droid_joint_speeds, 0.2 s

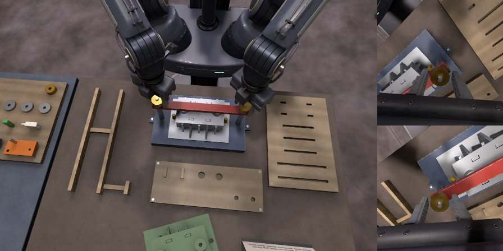R joints -9 20 15 109 -27 63 -118, 395 -128 135, 0 0 -100, 42 91 -1, 45. L joints -8 19 15 109 -27 63 172, 395 132 134, 0 0 -100, 70 71 0, 45. Torso joints 483. Base. Camera 765 11 801, -40 -5 -91, -10 100 -2

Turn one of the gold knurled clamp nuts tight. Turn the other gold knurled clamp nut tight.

[0.01, 0.00, 0.00, -0.01, 0.00, 0.01, -0.03, 0.95, -0.01, 0.01, 0.00, 0.01, -0.01, -0.01, 0.02, 0.95, 0.000, 0.000, 0.000, 0.00]
